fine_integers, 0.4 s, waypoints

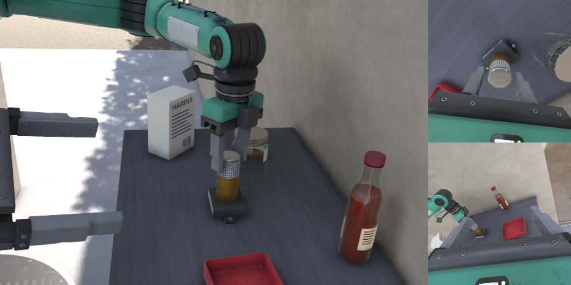R 384 -484 279, 95 25 -19, 18 -93 -33, 110. L 598 -159 106, 0 0 -100, 83 56 0, 54. Base. Camera 414 -867 495, 19 88 -44, 98 -19 4
38428,-48437,27934,-21650,918,-17090,11000,59802,-15884,10605,-14679,-27741,-31,5403,0,0,0

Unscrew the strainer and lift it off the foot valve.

38432,-48438,27933,-21653,920,-17085,11000,59819,-15873,9490,-15320,-27386,62,2908,-4,-4,-3
